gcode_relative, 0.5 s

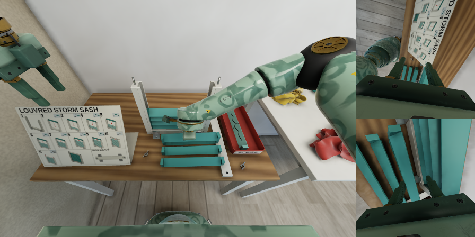R 480 -45 860, 42 -4 -91, 91 2 42, 53. L 415 335 1122, 0 0 -100, 100 0 0, 53. Base. Head 0 50. Camera 163 0 1320, 64 0 -77, 0 -100 0

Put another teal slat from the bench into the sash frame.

T1 G91 G1 X-5.6 Y-14.3 Z-45.0 A-0.8 B-0.2 C-0.3 S53.4
